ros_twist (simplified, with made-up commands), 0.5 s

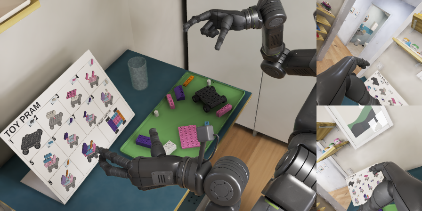R 430 -24 379, 19 94 -27, 98 -15 16, 96, tips 15 -12 123, 24 105 124, 6 106 125, -10 40 67, -22 38 62. L 345 426 421, 88 -41 -23, -43 -90 -5, 96, tips 15 12 123, 24 -105 124, 6 -106 125, -10 -40 66, -21 -39 59. Base. Camera -26 767 1034, 44 -54 -71, -82 -57 -8

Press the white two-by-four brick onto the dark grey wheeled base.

right_twist: {linear: {x: -0.009, y: -0.118, z: -0.110}, angular: {x: -0.23, y: 0.11, z: -0.07}}
right_gripper: {position: 0.062}
right_thumb: {thumb_x: 0.001, thumb_y: 0.043, thumb_z: 0.002}
right_index: {index_x: 0.000, index_y: -0.051, index_z: 0.002}
right_middle: {middle_x: 0.000, middle_y: -0.044, middle_z: 0.000}
right_ring: {ring_x: 0.000, ring_y: 0.000, ring_z: 0.000}
right_little: {little_x: 0.002, little_y: 0.001, little_z: -0.004}
left_twist: {linear: {x: 0.070, y: -0.091, z: -0.103}, angular: {x: 0.09, y: 0.19, z: -0.37}}
left_gripper: {position: 0.062}
left_thumb: {thumb_x: 0.000, thumb_y: -0.043, thumb_z: 0.002}
left_index: {index_x: 0.001, index_y: 0.051, index_z: 0.002}
left_middle: {middle_x: 0.001, middle_y: 0.044, middle_z: 0.000}
left_ring: {ring_x: 0.000, ring_y: 0.000, ring_z: 0.000}
left_little: {little_x: 0.000, little_y: 0.000, little_z: 0.000}
cmd_vel: {linear: {x: 0.000, y: 0.000}, angular: {z: 0.000}}
